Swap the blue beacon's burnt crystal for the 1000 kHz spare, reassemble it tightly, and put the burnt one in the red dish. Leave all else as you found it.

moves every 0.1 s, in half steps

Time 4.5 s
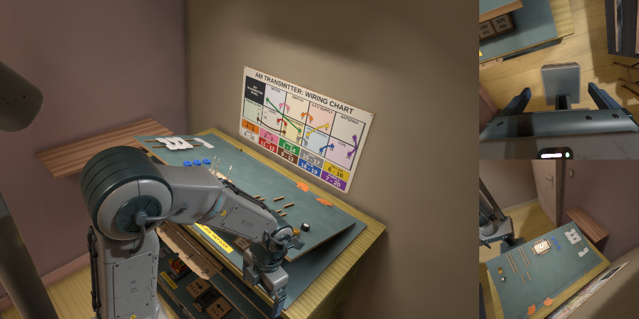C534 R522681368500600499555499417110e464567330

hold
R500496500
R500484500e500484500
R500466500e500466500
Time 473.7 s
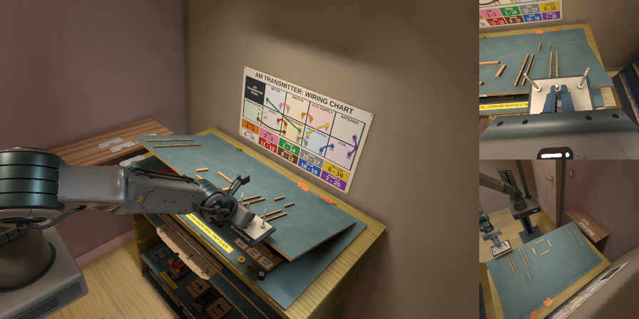C534 R515660419551570550570500429007e425575340

R480500591494500508500
R486502596490500511500
R488506595490500511500
R488508595488500511500e527494596
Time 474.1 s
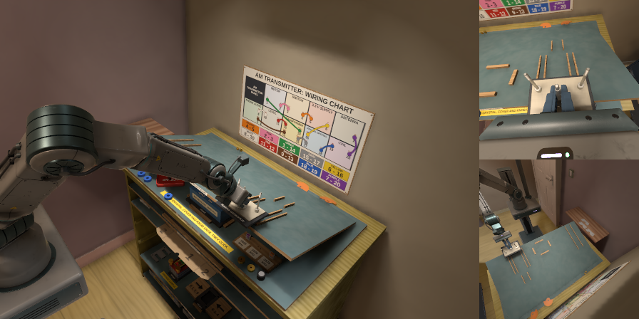C534 R512663439545577545570500428007e430569361

R488508597488500511500e529506590
R487510593488500511500e530514583
R484510590488500511500
R479510587490500511500
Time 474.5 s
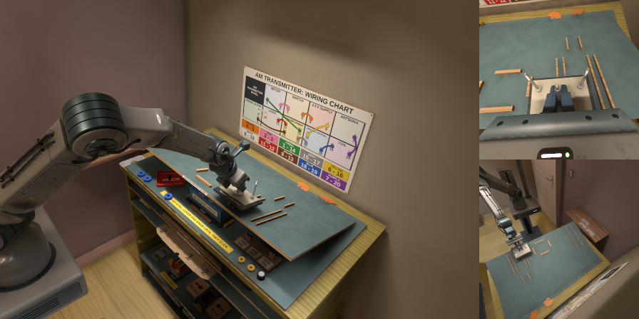C534 R510667458538585537570500428007e436571379

R477508584492500510500
R471508577496500507500
R466506572497500503500
R455506570
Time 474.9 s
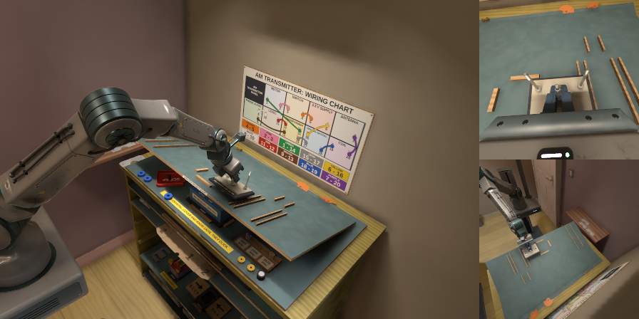C534 R505671474535588533570500428007e438574393

R447506570
R442506569e487500557
R445506564
R456502549
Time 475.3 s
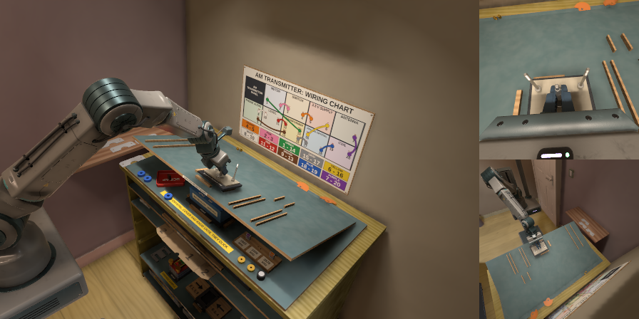C534 R494675489535588533570500428007e435574406

R469498534
R483494514
hold
hold
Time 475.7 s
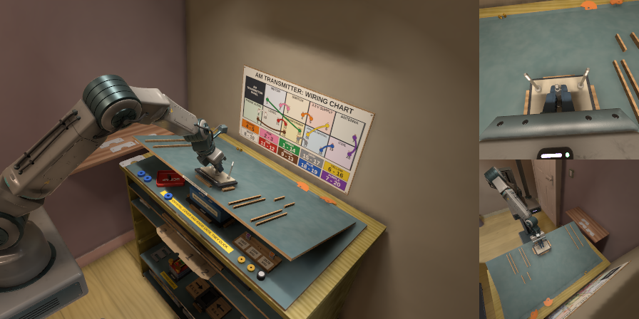C534 R491675492535588533570500428007e434574410

hold
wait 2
R497488497
hold
hold
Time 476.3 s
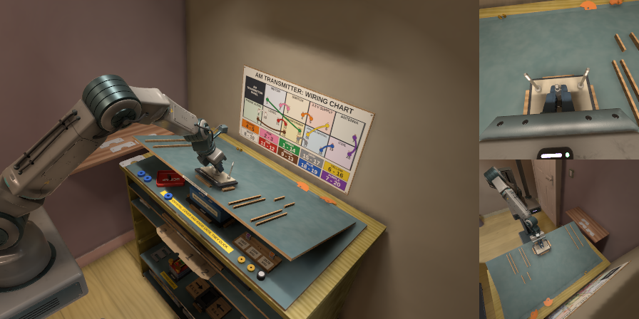C534 R492675492535588533570500428007e434574410

hold
R493490497500500502500
R491488498
hold
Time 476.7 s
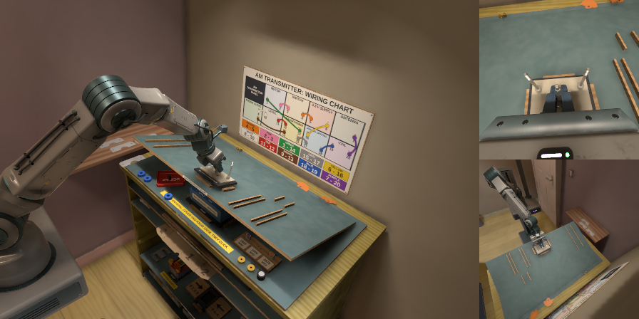C534 R491675492534588533570501428007e434574409

hold
hold
hold
R497492497
R495496495
